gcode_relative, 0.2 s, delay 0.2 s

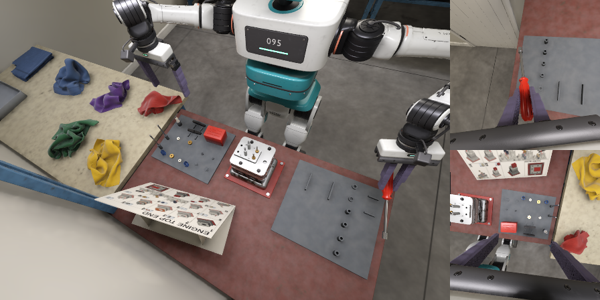R 383 -285 359, 0 0 -100, 0 -100 0, 128. L 352 474 179, 30 19 -94, 28 -95 -10, 23. Base. Camera 724 209 866, -35 -34 -88, -47 87 -15

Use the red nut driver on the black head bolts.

T2 G91 G1 X2.4 Y5.8 Z-45.5 A1.9 B-6.6 C-5.5 S15.2
